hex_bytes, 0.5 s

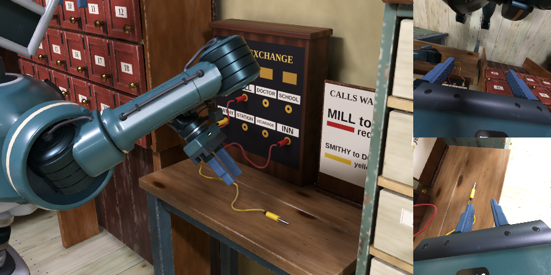R 44 472 938, 62 74 -27, -40 -1 -92, 36. L -317 86 1084, 0 100 0, -66 0 75, 110. Base. Camera 594, -1 37 93, 100 3 0

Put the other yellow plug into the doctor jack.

8BD697BD854C82CAE9AD1800800800800800800000800800800
